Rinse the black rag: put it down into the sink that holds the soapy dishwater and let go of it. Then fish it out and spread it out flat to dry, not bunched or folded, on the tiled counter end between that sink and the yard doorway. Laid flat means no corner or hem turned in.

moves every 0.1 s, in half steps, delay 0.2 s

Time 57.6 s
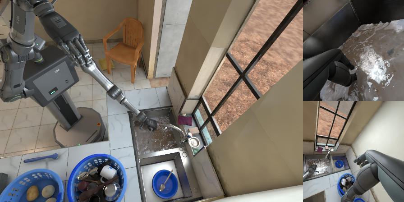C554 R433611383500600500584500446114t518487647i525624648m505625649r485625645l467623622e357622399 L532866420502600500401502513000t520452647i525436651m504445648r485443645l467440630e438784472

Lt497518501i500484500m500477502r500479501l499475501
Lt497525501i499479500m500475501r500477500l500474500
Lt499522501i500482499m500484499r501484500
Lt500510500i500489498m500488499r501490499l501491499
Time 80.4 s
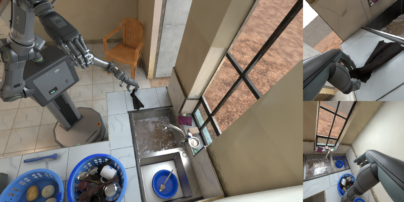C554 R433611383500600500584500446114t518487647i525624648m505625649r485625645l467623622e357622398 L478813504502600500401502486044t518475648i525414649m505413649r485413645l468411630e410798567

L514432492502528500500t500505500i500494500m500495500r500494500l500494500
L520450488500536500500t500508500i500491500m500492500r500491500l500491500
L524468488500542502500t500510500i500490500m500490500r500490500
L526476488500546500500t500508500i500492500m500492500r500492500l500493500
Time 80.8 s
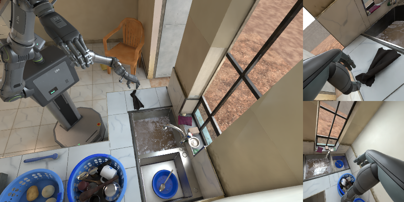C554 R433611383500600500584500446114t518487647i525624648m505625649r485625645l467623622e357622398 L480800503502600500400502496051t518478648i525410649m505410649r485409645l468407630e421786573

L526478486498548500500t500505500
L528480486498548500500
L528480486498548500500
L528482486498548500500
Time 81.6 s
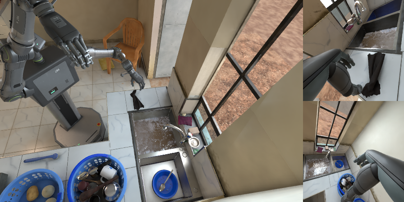C554 R433611383500600500584500446114t518487647i525624648m505625649r485625645l467623622e357622398 L489793499501600500412501548070t518488648i525400649m505401649r485400645l468398630e428764585

L528482486498548500500
L528480486498548500500
L528478486498546498500
L528480486500546498500
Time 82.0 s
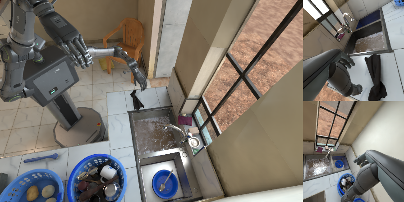C554 R433611383500600500584500446114t518487647i525624648m505625649r485625645l467623622e357622398 L494791497501600499429501570070t518488648i525400649m505401649r485400645l468398630e431760585

L526482486500544498500
L522484486500540500500
L516486490500532500500
L512488492500524500500
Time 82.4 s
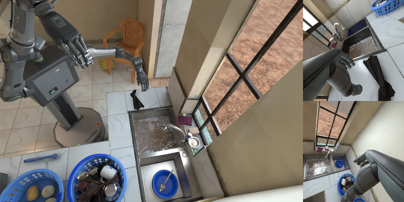C554 R433611383500600500584500446114t518487647i525624648m505625649r485625645l467623622e357622398 L499788494501600499450501587070t518488648i525400649m505401649r485400645l468398630e436759581

hold
hold
hold
hold
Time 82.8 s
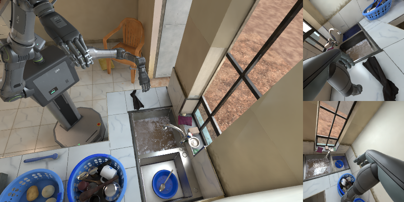C554 R433611383500600500584500446114t518487647i525624648m505625649r485625645l467623622e357622398 L502787493501600499462501592070t518488648i525400649m505401649r485400645l468398630e439759577

hold
Lt500507501i500491499m500496500r500499500
Lt498525498i500472493m500483497r500489498l499495499
Lt499541490i500461487m500463489r500474494l499486495
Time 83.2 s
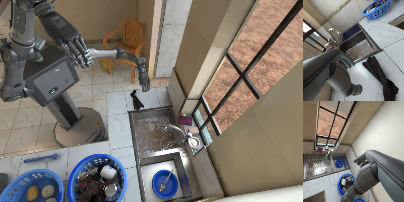C554 R433611383500600500584500446114t518487647i525624648m505625649r485625645l467623622e357622398 L502787493501600499462501592070t518488648i525400649m505400649r485400645l468398630e439759577

Lt499543481i500458479m500456482r500461487l497468484
Lt500530481m500463480r500457479l497463475
Lt499516486i500485489l498473479
Lt501506493l500487487
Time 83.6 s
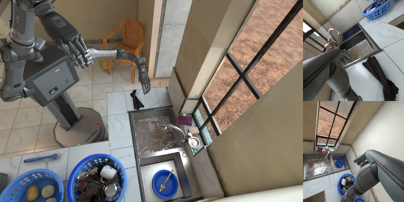C554 R433611383500600500584500446114t518487647i525624648m505625649r485625645l467623622e357622398 L502787493501600499462501592114t517533636i525354632m505358636r485366636l465373620e439759577

Li500498498l499493491
hold
L496500500t501498501i500503503m500502502r500502502l501503503
L492510498502500496500t500495503i500507506m500505505r500506505l502506507
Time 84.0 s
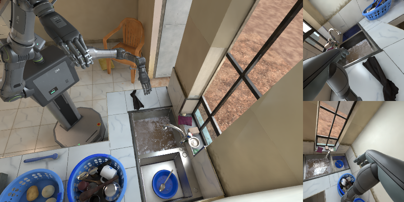C554 R433611383500600500584500446114t518487647i525624648m505625649r485625645l467623622e357622398 L502787493501600499462501592114t517543626i525346625m504345626r485345622l464353601e439759577

L488526494504498492500t500493508i500510509m500508508r500509508l502505506
L482546490506496488500t500493508i500506505m500505505r500505505
L478562486506494484500i500505504m500505504r500504504
L474572484508494482500t500496503i500501501m500502502r500503503
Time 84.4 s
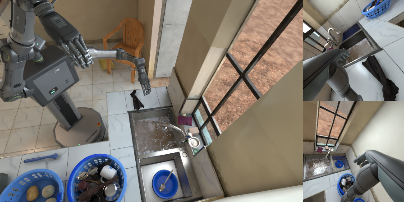C554 R433611383500600500584500446114t518487647i525624648m505625649r485625645l467623622e357622398 L501790493503600500461501592114t518537631i525354633m505351632r485352628l466359609e439761577

L472576484508494480500t500495502i500503502m500502501r500503503
L472576484508494480500t500502499i500500501m500501501r500501501
L474572486508494482500t500499500i500501501m500503502r500501501
L478560488508494484500t500495502i500504501m500503501
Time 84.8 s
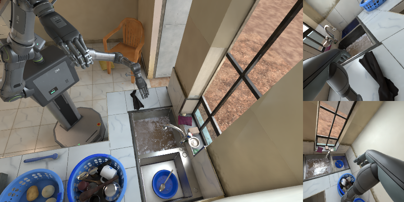C554 R433611383500600500584500446114t518487647i525624648m505625649r485625645l467623622e357622398 L498802491513599505458501591114t518532636i525357635m505354635r485356632l466360609e433772575

L482544490506496488500t500501500i500501501m500501501
L488526494504498492500t500500501i500500501
Lt500495503i500503502m500502501
Lt500485507i500509504m500505502
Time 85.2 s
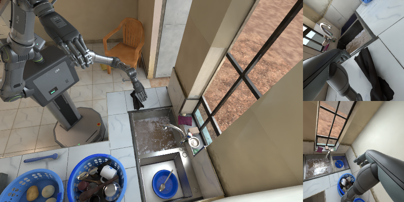C554 R433611383500600500584500446114t518487647i525624648m505625649r485625645l467623622e357622398 L495812489521597509455501589114t518531637i525358636m505357636r485356633l466360609e425784571

Lt500502498i500499499m500500501
Lm500498500
Lt500509495
L498504500t500507496i500495496m500496496r500497497l499497497
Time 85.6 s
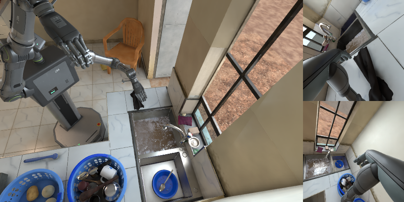C554 R433611383500600500584500446114t518487647i525624648m505625649r485625645l467623622e357622398 L495813489522597510455501589114t518526639i525361638m505359638r485356633l466360609e424786570

L498512500t500505497i500494496m500495496r500496496l499496496
L498522500t500503497r500496496
L496528502t500501498
L496530502502502500500
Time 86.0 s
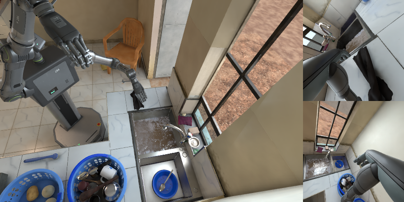C554 R433611383500600500584500446114t518487647i525624648m505625649r485625645l467623622e357622398 L495814489522597510455501589114t518536633i525354633m505353634r485353630l465356606e423787570

L496530502
L498528502
L498528502
L498522500
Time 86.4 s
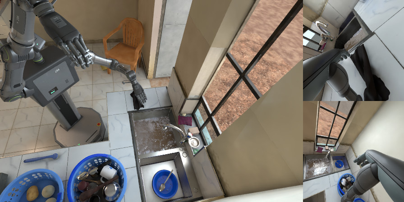C554 R433611383500600500584500446114t518487647i525624648m505625649r485625645l467623622e357622398 L495820489522597510456500590114t518536632i525352632m505352633r485352628l465356605e421790569

hold
hold
hold
hold
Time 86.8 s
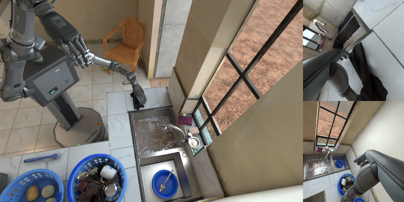C554 R433611383500600500584500446114t518487647i525624648m505625649r485625645l467623622e357622398 L495823489522597510456500590114t518536632i525352632m505352633r485352628l465356605e419792568

L498500500
L498506500
L498510500
L496514500
